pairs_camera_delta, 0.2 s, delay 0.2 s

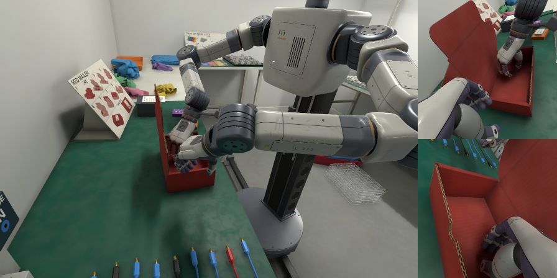R -96 68 798, -6 85 52, -52 41 -75, 15, tips 13 32 123, 21 61 125, 4 62 125, -13 65 122, -28 67 109. L -22 76 577, 3 73 68, 82 37 -43, 37, tips 15 -21 125, 21 -72 125, 4 -72 125, -12 -73 121, -27 -75 109. Base. Camera 496, 6 -85 -52

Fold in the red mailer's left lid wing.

R: position x=-2 y=+12 z=+10 rotation rx=+0.3 ry=+0.2 rz=+0.1 grip=-1 thumb thumb_x=+3 thumb_y=+2 thumb_z=+0 index index_x=+0 index_y=+0 index_z=+1 middle middle_x=+0 middle_y=+1 middle_z=+1 little little_x=+0 little_y=+0 little_z=+0 | L: position x=-27 y=+18 z=-43 rotation rx=+16.1 ry=-21.0 rz=-25.2 grip=+1 thumb thumb_x=+0 thumb_y=+0 thumb_z=+0 index index_x=+0 index_y=+0 index_z=+0 middle middle_x=+0 middle_y=+0 middle_z=+0 ring ring_x=+0 ring_y=+0 ring_z=+0 little little_x=+0 little_y=+0 little_z=+0 | base forward=+0 left=+0 turn_left=+0.0
